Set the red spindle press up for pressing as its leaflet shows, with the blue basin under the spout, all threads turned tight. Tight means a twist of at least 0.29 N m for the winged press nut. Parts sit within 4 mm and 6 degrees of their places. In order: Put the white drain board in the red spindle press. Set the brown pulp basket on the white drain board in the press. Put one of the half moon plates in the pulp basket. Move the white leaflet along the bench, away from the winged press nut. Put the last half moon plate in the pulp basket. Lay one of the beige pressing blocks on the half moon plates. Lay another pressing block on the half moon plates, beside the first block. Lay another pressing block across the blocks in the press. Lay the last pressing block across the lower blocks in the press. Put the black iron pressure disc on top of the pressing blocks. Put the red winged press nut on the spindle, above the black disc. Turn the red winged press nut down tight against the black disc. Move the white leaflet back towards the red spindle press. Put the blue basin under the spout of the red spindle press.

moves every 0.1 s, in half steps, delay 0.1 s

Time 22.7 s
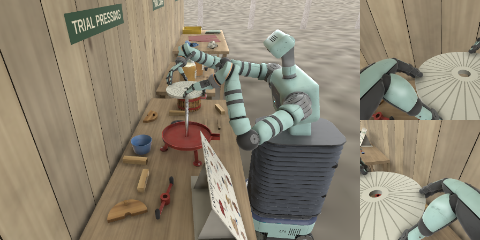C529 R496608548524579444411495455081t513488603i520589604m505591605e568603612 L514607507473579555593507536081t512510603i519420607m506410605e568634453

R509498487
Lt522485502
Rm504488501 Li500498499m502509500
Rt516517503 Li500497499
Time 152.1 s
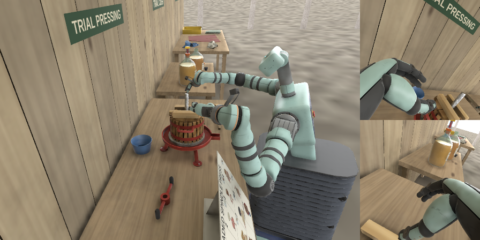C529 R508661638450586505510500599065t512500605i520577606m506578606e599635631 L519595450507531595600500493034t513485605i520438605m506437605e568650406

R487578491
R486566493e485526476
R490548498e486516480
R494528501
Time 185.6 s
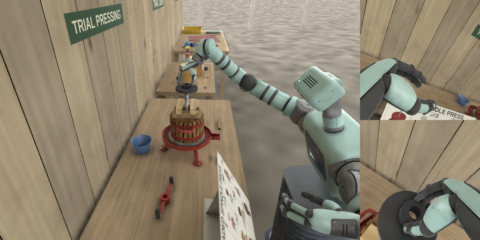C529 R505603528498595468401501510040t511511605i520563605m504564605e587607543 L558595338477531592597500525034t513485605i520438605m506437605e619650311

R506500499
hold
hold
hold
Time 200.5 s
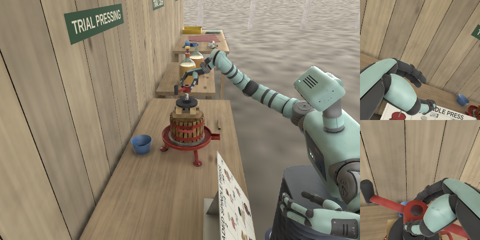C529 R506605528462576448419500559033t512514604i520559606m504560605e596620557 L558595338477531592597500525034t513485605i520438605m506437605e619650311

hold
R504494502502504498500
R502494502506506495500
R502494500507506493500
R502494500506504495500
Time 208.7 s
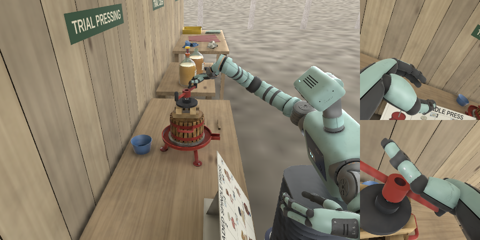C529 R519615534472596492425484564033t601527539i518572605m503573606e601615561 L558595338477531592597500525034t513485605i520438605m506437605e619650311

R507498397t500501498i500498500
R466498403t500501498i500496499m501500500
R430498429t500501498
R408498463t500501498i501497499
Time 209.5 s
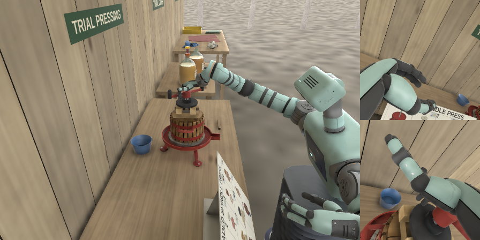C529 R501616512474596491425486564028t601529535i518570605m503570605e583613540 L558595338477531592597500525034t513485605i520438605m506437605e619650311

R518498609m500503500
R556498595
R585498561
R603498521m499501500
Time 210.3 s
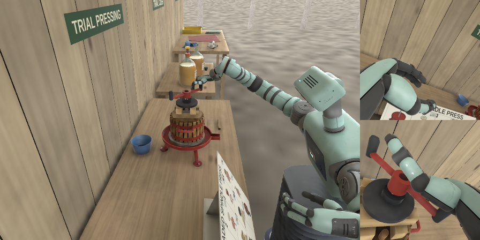C529 R523616530472596492425484564031t601529535i518573606m503572605e603615561 L558595338477531592597500525034t513485605i520438605m506437605e619650311

R472498402i499495499m501500500
R436498422i500495500
R413500457i501497500
R401500498i502501501
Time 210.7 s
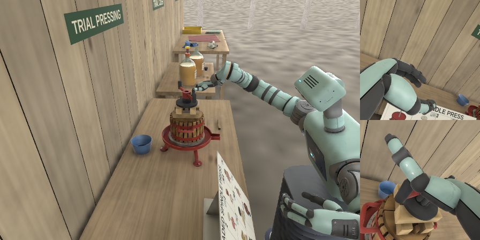C529 R518617510473596492425485564028t601529535i517568605m504570605e591611550 L558595338477531592597500525034t513485605i520438605m506437605e619650311

R410500542i501503501m500502500
R432502578i500503500m500503500
R470500600i500502500
R515500605m500503500
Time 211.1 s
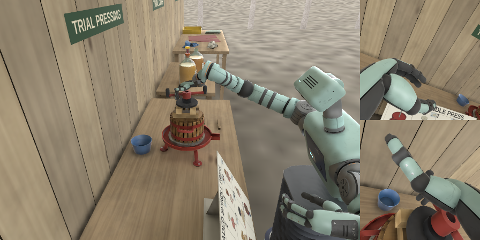C529 R498617516474596491425486564028t601529535i518570605m504570605e583615541 L558595338477531592597500525034t513485605i520438605m506437605e619650311

R547498588i500501500
R566498555m499501500
R557498526m499499500
R529498511m499497500
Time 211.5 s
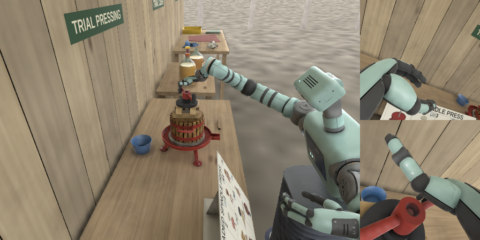C529 R506617533473596491425484564030t601529535i518571605m504573605e593617553 L558595338477531592597500525034t513485605i520438605m506437605e619650311

hold
Rm501499500
hold
hold
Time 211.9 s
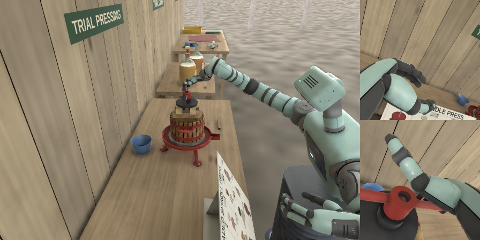C529 R509618535473596491425485564029t601529535i518571605m503571605e595617556 L558595338477531592597500525034t513485605i520438605m506437605e619650311

R530494503
R556494500500502500500
R570494481m499499500
R572496454m499498499
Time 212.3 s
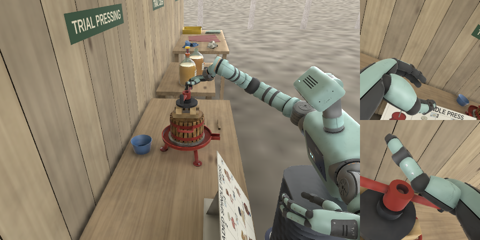C529 R514617535473596492425484565030t601529535i518571605m504572605e599617559 L558595338477531592597500525034t513485605i520438605m506437605e619650311

R551496430i499497500
R523496417i499495500m500499500
R487500415i499495500m500501500
R458500424i500495500
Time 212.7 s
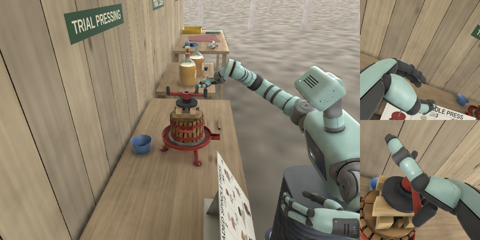C529 R525617521472596492426484565029t601529535i517571605m503570605e600612559 L558595338476531592597500525034t513485605i520438605m506437605e619650311

R436498444i501497500m500501500
R422498470i502500500
R418500505i502504500
R421500534i501504500m501501501
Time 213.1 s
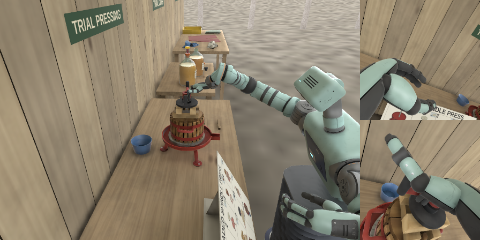C529 R512617508474596492425485565027t601529535i518567605m503570605e587612546 L558595338477531592597500525034t513485605i520438605m506437605e619650311

R438500563i500503500
R460500583i499501500m501501501
R494500591
R524500590
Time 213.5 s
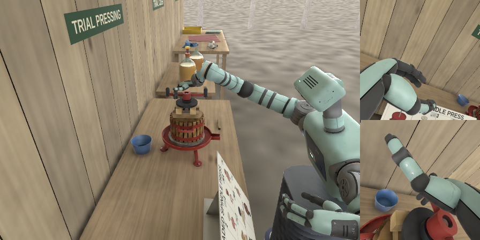C529 R498618519474596491425486565029t601529535i518571605m504571606e584615542 L558595338477531592597500525034t513485605i520438605m506437605e619650311

R550498571m499502499
R567498547m498501498
R567498523
R559496506m498499499
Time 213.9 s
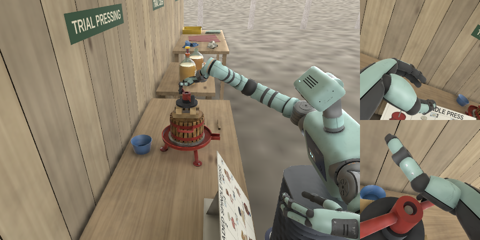C529 R506618534473596492425484565030t601529535i518571605m504572605e593617554 L558595338477531592597500525034t513485605i520438605m506437605e619650311

R546498495m500499500
R535498490m501497501
R525496489
R517496492m502498502
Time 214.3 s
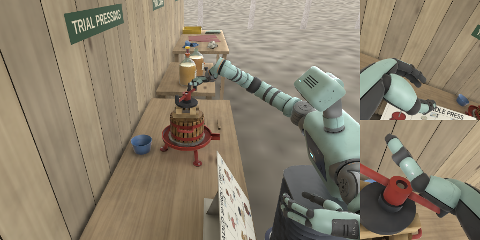C529 R516619534473596492425484565030t601529535i518571605m503571604e600617560 L558595338477531592597500525034t513485605i520438605m506437605e619650311

R510496495i500499500m501500500
Ri500498500m500501500
R504498500i500497500
Ri501495501
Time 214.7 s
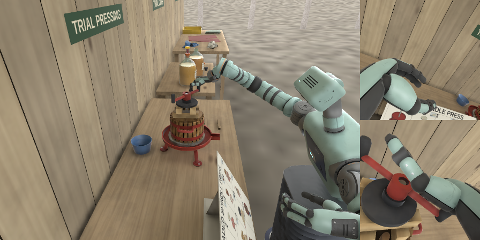C529 R518618533473596492425485565029t601529535i518572605m504570605e601616561 L558595338477531592597500525034t513485605i520438605m506437605e619650311

R504496500i501494501
R506496497
R509496493i500494500
R511496491i499495499
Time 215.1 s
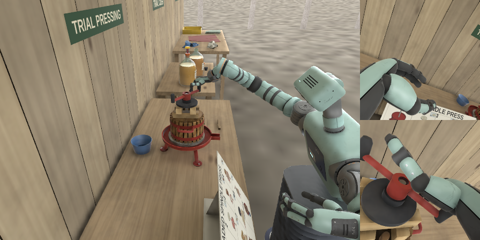C529 R519618533473596492425485565029t601529535i518571606m504570605e601616561 L558595338477531592597500525034t513485605i520438605m506437605e619650311

R513496491i499496499
Ri499497499
Ri499495499
Ri499494499
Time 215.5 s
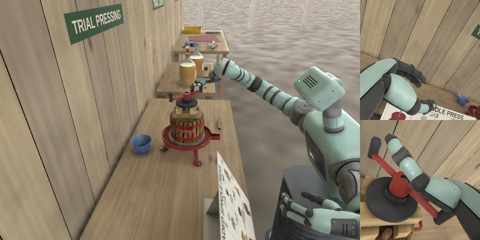C529 R520619531473596492425485565030t601529535i517572605m504570605e602615561 L558595338477531592597500525034t513485605i520438605m506437605e619650311

Ri500493499
Ri501492500
R508496497i502492500
R511496493i502492501
R511494491i502491501
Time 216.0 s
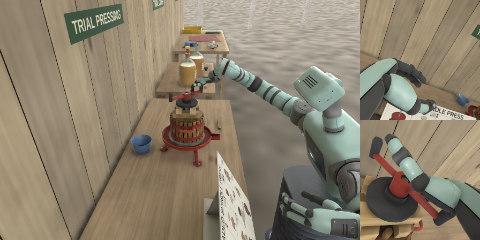C529 R520619531473596492425485565029t601529535i518572605m504570605e602615561 L558595338477531592597500525034t513485605i520438605m506437605e619650311

R511494489i501489501
Ri500487500
Ri499484499
Ri498483499
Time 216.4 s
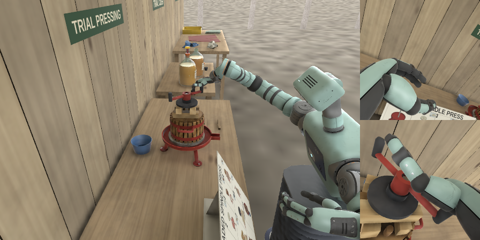C529 R521619531473596492426485565031t601529535i519575606m504570605e602615561 L558595339477531592597500525034t513485605i520438605m506437605e619650311

hold
hold
R504492498
R498486500
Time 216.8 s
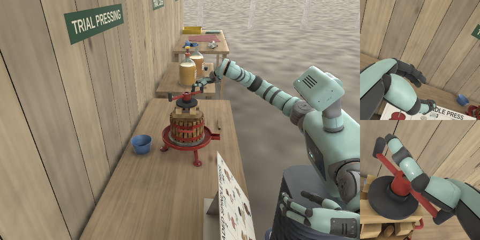C529 R521619531473596492426485565031t601529535i517574605m504570605e602615561 L558595339477531592597500525034t513485605i520438605m506437605e619650311

R494468503
R494448505i500487499
R500428502
R502422500
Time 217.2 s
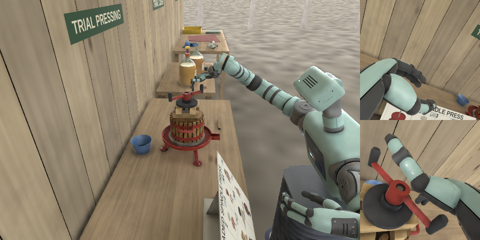C529 R519611532474596491425485565024t601529535i517560605m504570605e600613559 L558595338476531592597500525034t513485605i520438605m506437605e619650311

R500436500
R500456502
R502476504
hold
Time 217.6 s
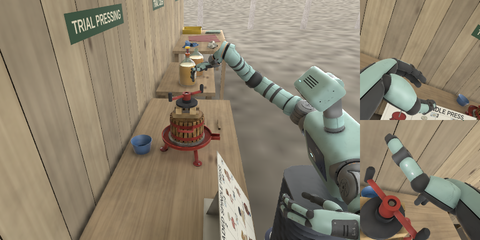C529 R519599531473596491425485565023t601529535i517558605m504570605e597607554 L558595338477531592597500525034t513485605i520438605m506437605e619650311

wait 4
R502498502
hold
R502498502
hold
hold
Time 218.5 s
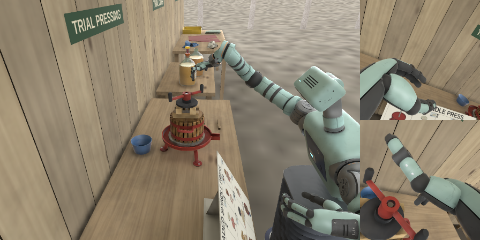C529 R519599532473596492425485565023t601529535i517558605m504570605e597606554 L558595338477531592597500525034t513485605i520438605m506437605e619650311

L490504501500502498500t500502500i500497500m500497500
L474514501497506494500t500508500i500492500m500492500
L452526501495510488500t500510500i500489500m500489500
L434536501494512483500
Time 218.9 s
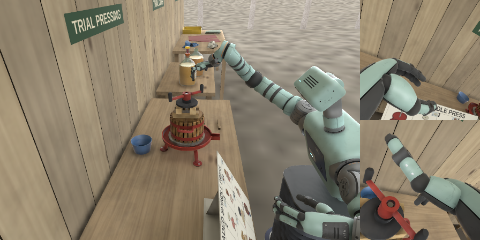C529 R519599532473596492425485565023t601529535i517558605m504570605e597606554 L554598338481533592598497521043t513488605i520433606m506433605e618650312

L424540508494514481500e466468506
L423542518494514481500e461464508
L432538537494516479500e461460510
L444534556492516479500e459460512
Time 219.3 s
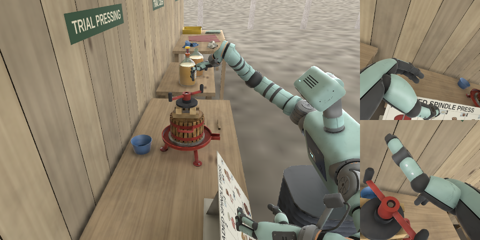C529 R519599532473596492425485565023t601529535i517558605m504570605e597606554 L537608341497539592598483510055t513494605i520427605m506426605e612643312

L452530575492514481500e457464515
L457526587492514481500e450472521
L459526591492514479500e437482531
L461526591494516479500
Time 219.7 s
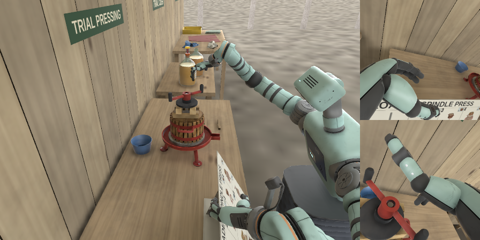C529 R519599532473596492425485565023t601529535i517558605m504570605e597606554 L527615357515543589594467500056t513494605i520427605m506426605e603635316

L467528586494514481500
L474530581494512485500
L491536565497510488500
L505540548497506492500
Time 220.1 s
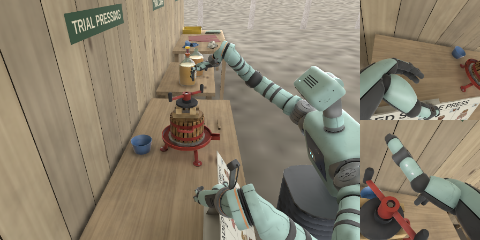C529 R519599532473596492425485565023t601529535i517558605m504570605e598606554 L520623375531544584588454491056t513495605i520427605m506426605e590634323

L515534527
L515524512
L511510505
hold
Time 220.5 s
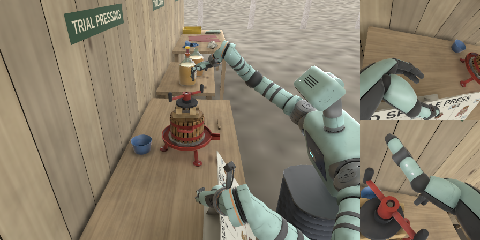C529 R519599532473596492425485565023t601529535i517558605m504570605e598606554 L522630380533544583587452490056t513495605i520427605m506426605e590638323

L502498502
hold
Le491512507
Le478534520
Le466552536
